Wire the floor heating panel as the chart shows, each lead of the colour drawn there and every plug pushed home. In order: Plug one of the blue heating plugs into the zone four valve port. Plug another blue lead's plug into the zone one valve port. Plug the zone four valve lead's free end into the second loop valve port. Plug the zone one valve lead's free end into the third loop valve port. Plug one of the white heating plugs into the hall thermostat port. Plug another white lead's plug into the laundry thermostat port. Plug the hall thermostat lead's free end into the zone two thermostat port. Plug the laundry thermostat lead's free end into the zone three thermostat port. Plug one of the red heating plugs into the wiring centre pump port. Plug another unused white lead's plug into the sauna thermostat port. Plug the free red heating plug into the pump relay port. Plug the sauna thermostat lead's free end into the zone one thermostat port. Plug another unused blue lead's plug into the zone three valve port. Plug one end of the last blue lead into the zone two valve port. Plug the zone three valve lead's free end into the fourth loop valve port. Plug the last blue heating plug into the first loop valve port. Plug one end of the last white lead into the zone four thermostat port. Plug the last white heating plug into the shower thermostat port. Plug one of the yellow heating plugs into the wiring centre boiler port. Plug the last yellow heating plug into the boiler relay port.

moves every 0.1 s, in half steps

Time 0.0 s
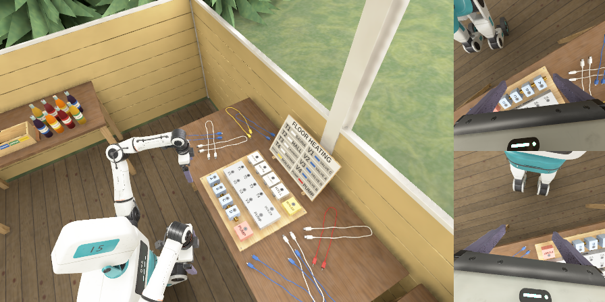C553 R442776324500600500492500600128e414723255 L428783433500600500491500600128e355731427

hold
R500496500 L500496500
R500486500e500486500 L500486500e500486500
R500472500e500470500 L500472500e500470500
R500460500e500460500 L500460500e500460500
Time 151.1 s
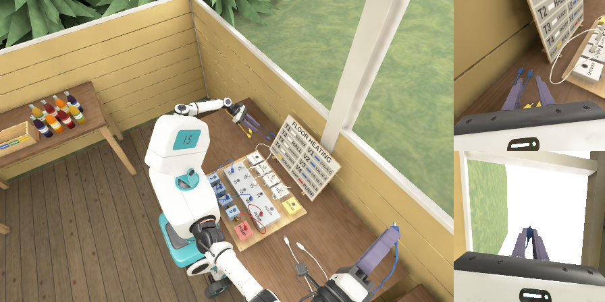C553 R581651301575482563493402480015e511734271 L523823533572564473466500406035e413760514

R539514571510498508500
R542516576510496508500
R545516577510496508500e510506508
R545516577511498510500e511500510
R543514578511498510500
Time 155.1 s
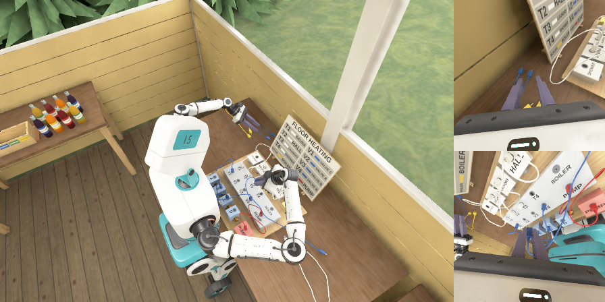C553 R511795417450579536451508413015e540749318 L523823533572564473466500406035e413760514

R439584543489508515500
R451582535496504507500
R466578527
R479566516
R491550506
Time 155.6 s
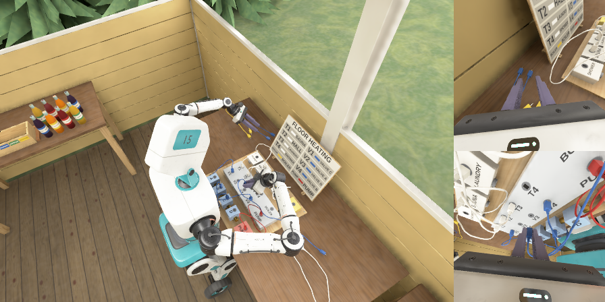C553 R498817426445576534447499415015e540759328 L523823533572564473466500406035e413760514

R497532503
R499520502
R502510499
hold
hold
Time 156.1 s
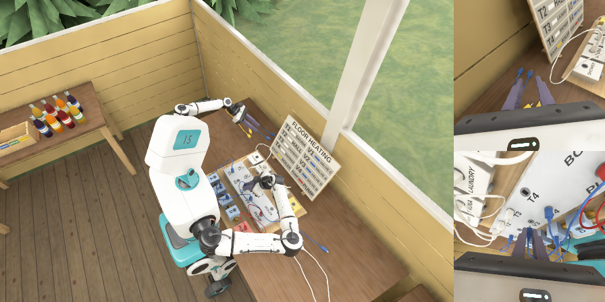C553 R498822426446577534447500415015e540762329 L523823533572564473466500406035e413760514

hold
hold
R498504501
R498512501
R498518501
R498520499
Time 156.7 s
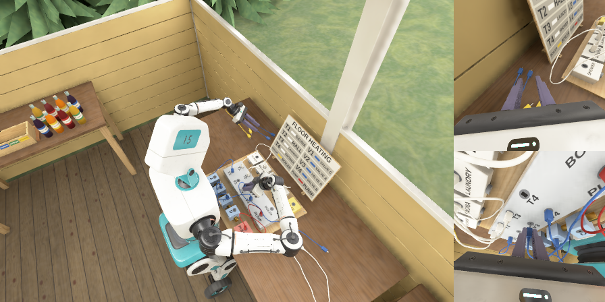C553 R498825426445577534447500415015e540763329 L523824533572564473466500406035e413760514

R498518499
R500514500
R502512499
R502512499
hold
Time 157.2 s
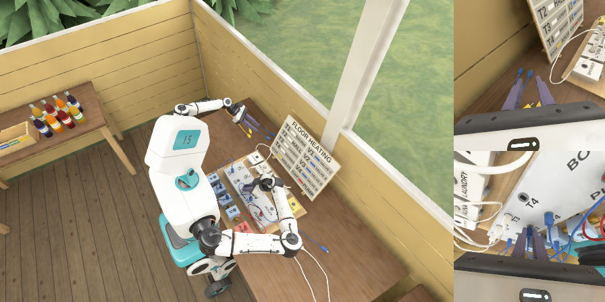C553 R497827426445576535447500415015e539765329 L523823533572564473466500406035e413759514

hold
R500512500
R502516499
R502522499
R500524500
R500528500
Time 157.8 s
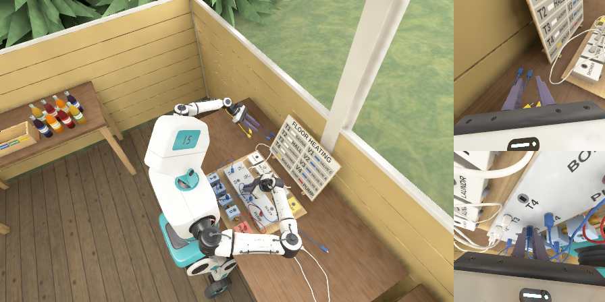C553 R497828426444575535447500415015e539765329 L523823533572564473466500406035e413760514

R500528500
hold
R500520500
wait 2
R500510500
R500502500497500497515
hold
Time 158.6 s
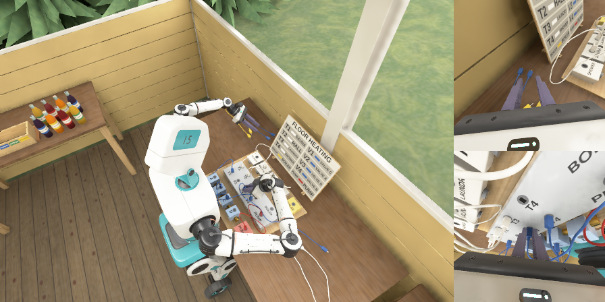C553 R497829426445576534447500415015e539765329 L523824533572564473466500406035e413760514

R500500500499500498500
hold
hold
hold
R502500499 L502502499
R505492497 L511508495
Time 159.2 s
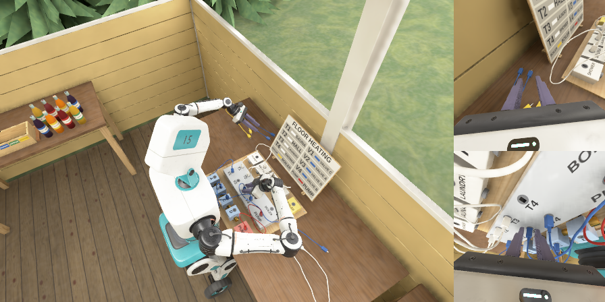C553 R498829426446577534447500415030e539765329 L523824533572564473466500406035e413760514

R509480494 L524518490500498500500
R516458490 L543532483e537526492
R523438486 L560544476e556536485
R528418480 L562552476500498500500
R533406475501496498500 L553548480
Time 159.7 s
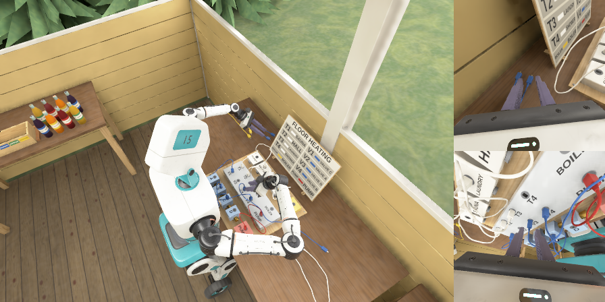C553 R503815423446577534447500415030e540758325 L536833528572564474466499406035e425767511

R539412465506488492500 L536540487502498499500e536534480
R548428453511478485500 L519534493
R559456433514464476500 L510526497
R570480418519452470500 L506514498
R576496410522444465500 L501508498
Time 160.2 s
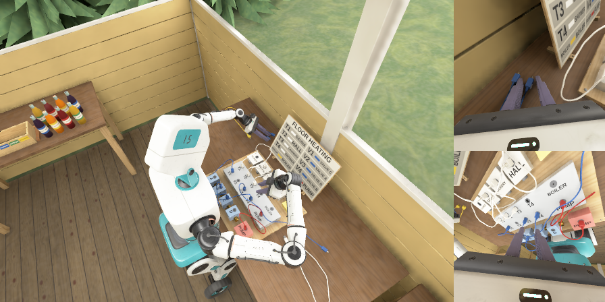C553 R518798407452582530473519406030e539751313 L542841526572564475467500406035e432773507

R579504405522440463500 L498504499500500500465
R579506405520438464500
R581504405518436464500
R580506403514434465500e480492456
R580506403512432468500
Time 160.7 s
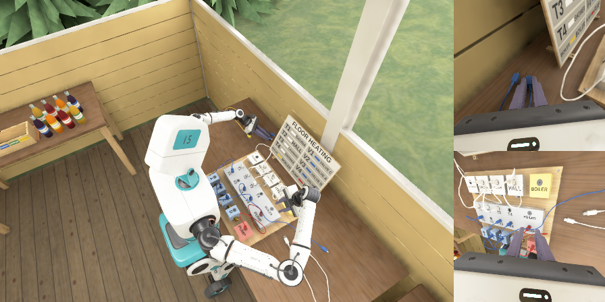C553 R540799381465591522538535415030e534750298 L541842526573564475467500406015e432773507

R581504405510430468500
R581504405511430470500
R581504405507430471500
R580506403505430472500
R581504405504428474500
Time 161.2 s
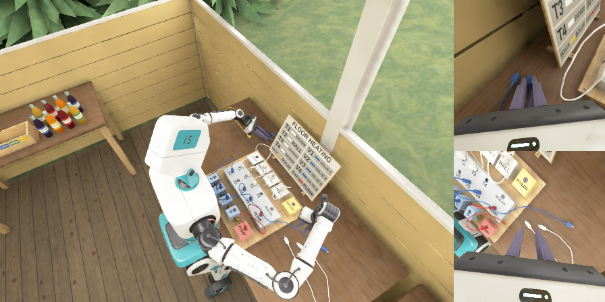C553 R563800354480597513590524462030e529751289 L541842526573564475467500406015e431773507

R581504405500428475500
R581504405498428476500e490490486
R579504405496428478500
R573504415495434481500
R562504428494444483500
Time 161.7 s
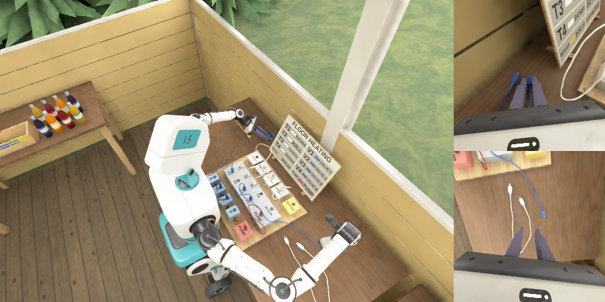C553 R584801328494600504596504527030e526749285 L541842526573564475467500406015e432773507

R545502451493460487500
R527502470494474493500
R513502488497486497500
hold
hold
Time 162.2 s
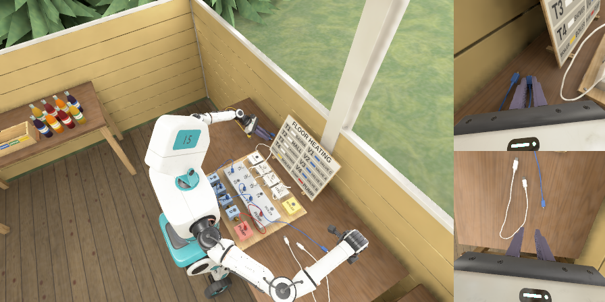C553 R591802320500600500588500547030e526749285 L541842526573564475467500406015e432773507

hold
hold
R499502504499508498500 L499492498
R498506507498518494500 L500482500
R493510514496532491500 L496464507502498499500
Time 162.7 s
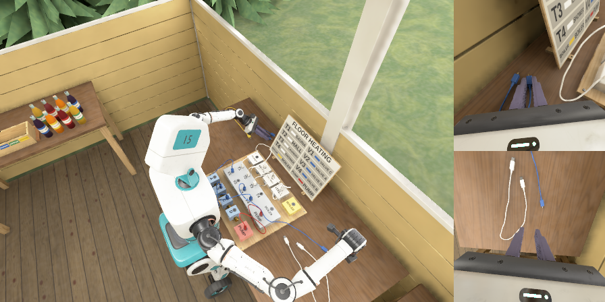C553 R591802321502600499591498541030e526749284 L541840526573564475467500406015e431772508

R491512521495544487500 L487448512503498497500
R490514525495556481500 L475432525507496494500
R489518530496564478500 L467420533511494493500
R488520532498568476500 L456412544514492490500
R488520532499568473500 L447412551515492488500e422454516
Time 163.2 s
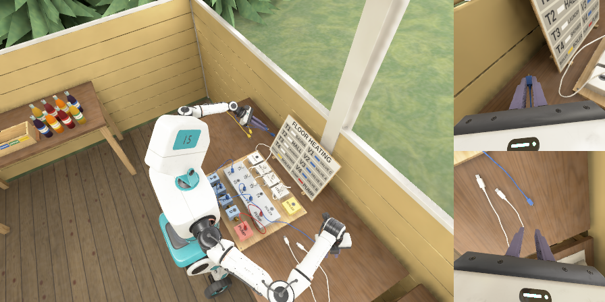C553 R588807329517598489598482489030e524751282 L534821534577562484473510404015e415762513

R487520530503568472500 L442412556517492487500e420458508
R488520532507566471500 L443412558517490487500
R488520532508566469500 L443410558517490487500
R488520532510564466500e513506517 L441410559519490487500
R487520530512564466500 L441412559519490487500
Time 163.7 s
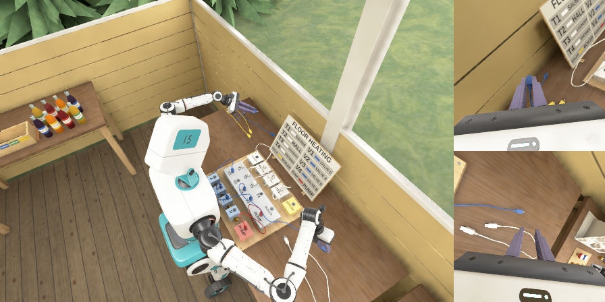C553 R584813337535591478564459435030e526754285 L517796550585553502484530406015e394753513

R488518532516562465500 L443412558519490487500
R488520532517560463500 L443412558517490485500
R487520530519560462500 L443410558517490485500
R487520530522558459500 L443410558519490487500
R488520532524556459500 L444410556519490487500
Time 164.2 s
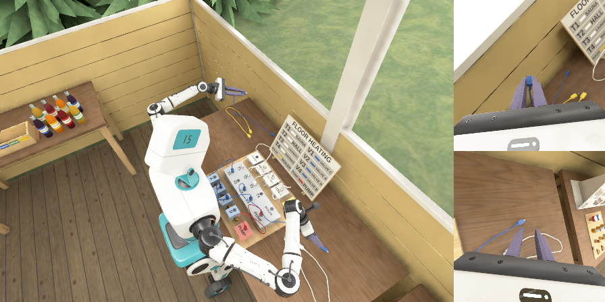C553 R581818346551580468502462408030e531760294 L501771566590540519498547412015e379751509

R488522532524554459500e518530547 L453406549517492485500
R489520530526550458500e519516549 L463400541515492486500
R491518527525544461500e518504547 L472394528515490488500
R491514523522536465500e517494543 L482388517515492488500
R494510516516524475500e513490534 L492382508513492488500
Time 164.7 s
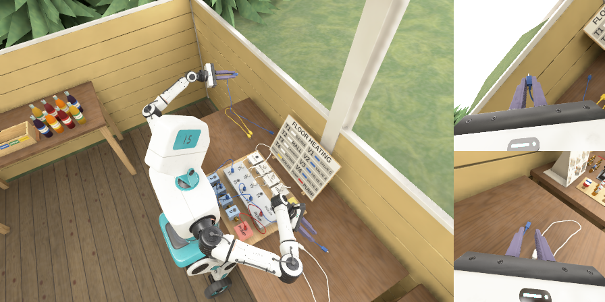C553 R578823354563567460452493413030e536764307 L491742575592524532511560421015e375750507

R496506509511514485500e507492521 L499380502513492488500
R499502502505508495500e504492509 L502378499513492488500
L502378499513494488500
R500500500500500500500 L500378500513494488500
L500378500513492488500e533472506
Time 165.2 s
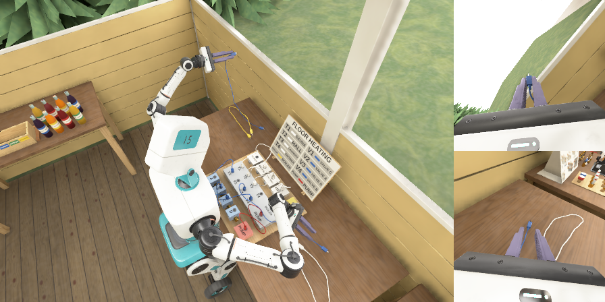C553 R577824355565564458446500416030e537762310 L491709576591510540523568430015e383747510

L500378500513492486500e535468507
L498376501513492486500e543468507
R500502500 L501382502513492488500e549462506
L501378502513492488500e548456500
R500500500 L500380500513494488500e548450496
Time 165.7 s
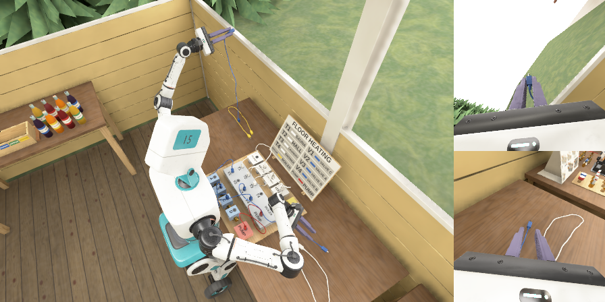C553 R577824355565564458446500416030e537762310 L491675576589495546535572441015e395736512

L498386499513494488500
L498406501512494489500
L501426502508494492500
L501448502505496495500
L500468500503498495500
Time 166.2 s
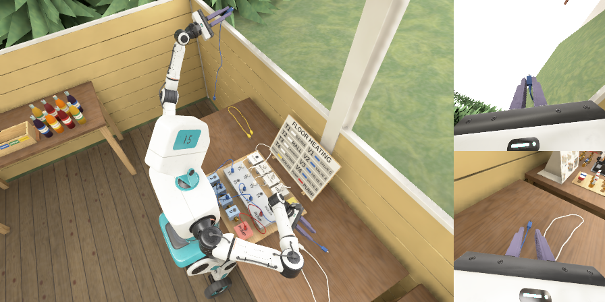C553 R577824355565564458446500416030e537762310 L491651576586484549543574449015e406724509

L500486500
hold
hold
hold
hold
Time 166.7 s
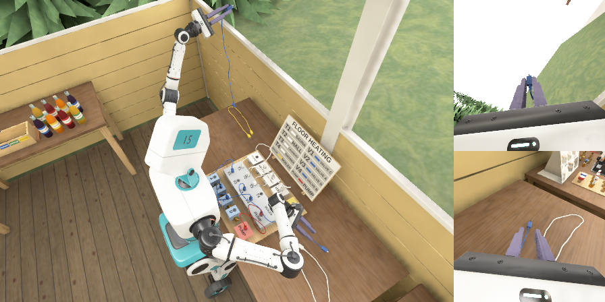C553 R577824355565564458446500416030e537762310 L491649576585482549544574449015e407723509

hold
hold
hold
hold
hold
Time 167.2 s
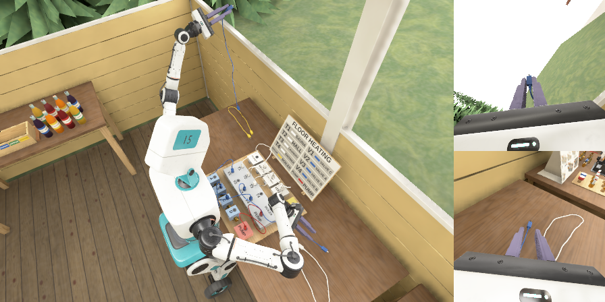C553 R577824355565564458446500416030e537762310 L491649576585482549544574449015e407723509

hold
hold
hold
hold
hold
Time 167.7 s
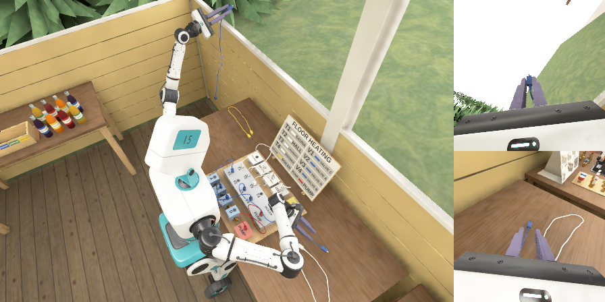C553 R577824355565564458446500416030e537762310 L491649576585482549544574449015e407723509

hold
hold
hold
hold
hold
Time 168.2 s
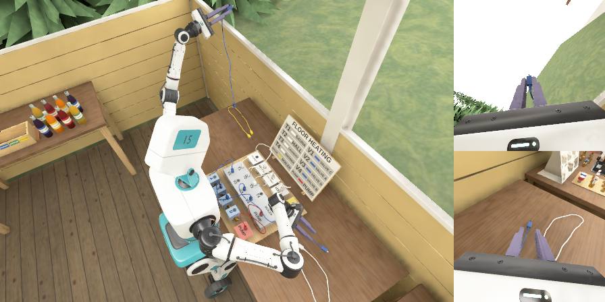C553 R577824355565564458446500416030e537762310 L491649576585482549544574449015e407723509

hold
hold
hold
hold
hold
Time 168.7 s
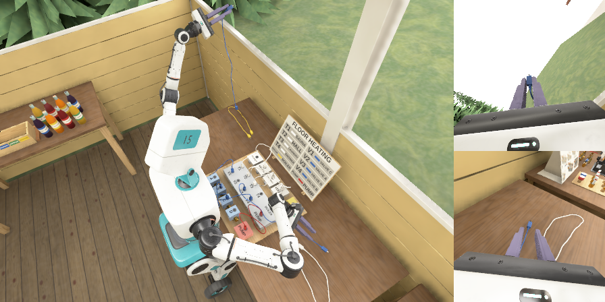C553 R577824355565564458446500416030e537762310 L491649576585482549544574449015e407723509

hold
hold
hold
hold
hold
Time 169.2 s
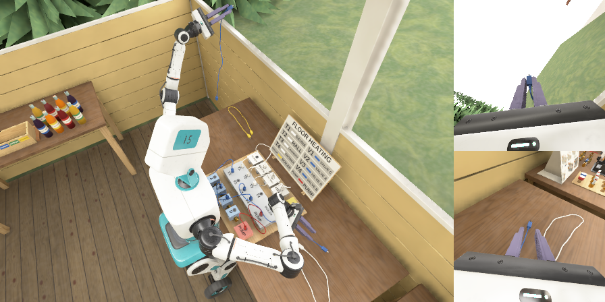C553 R577824355565564458446500416030e537762310 L491649576585482549544574449015e407723509

hold
hold
hold
hold
hold
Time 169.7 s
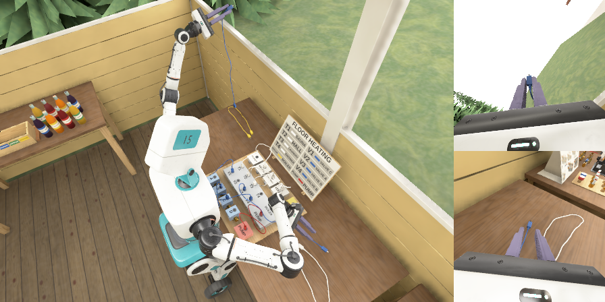C553 R577824355565564458446500416030e537762310 L491649576585482549544574449015e407723509

hold
hold
hold
hold
hold
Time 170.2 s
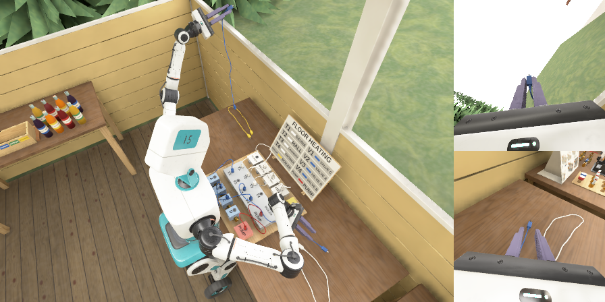C553 R577824355565564458446500416030e537762310 L491649576585482549544574449015e407723509

hold
hold
hold
hold
hold
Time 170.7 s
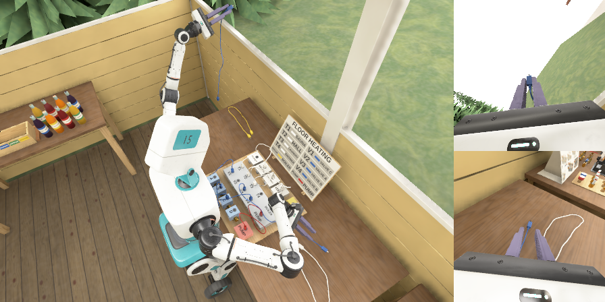C553 R577824355565564458446500416030e537762310 L491649576585482549544574449015e407723509

hold
hold
hold
hold
hold
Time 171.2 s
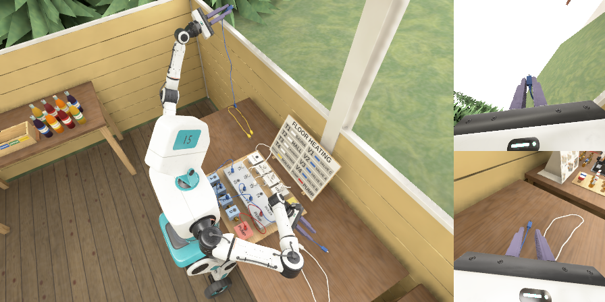C553 R577824355565564458446500416030e537762310 L491649576585482549544574449015e407723509

hold
hold
L497500497502498501500
L496502491505498503500
L492506484507500504500
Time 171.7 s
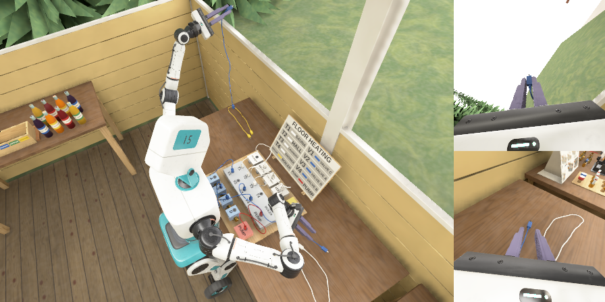C553 R577824355565564458446500416030e537762310 L490649575585482550544575451015e406724509

L488510478510500506500
L482514472514498507500
L481516466517496510500
L480516462518496512500
L479516460518498512500
